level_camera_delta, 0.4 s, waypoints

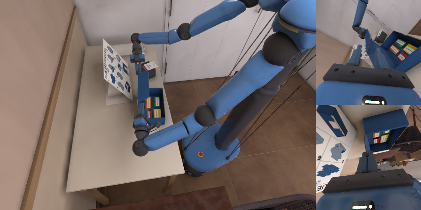R -109 817 867, 7 71 -70, 100 -3 6, 6. L -55 742 524, 1 5 100, 40 92 -5, 40. Base. Camera 1002, 2 80 59, 100 -3 0

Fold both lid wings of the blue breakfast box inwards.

R500500500500500500494 L492508486478517555500 B500500500
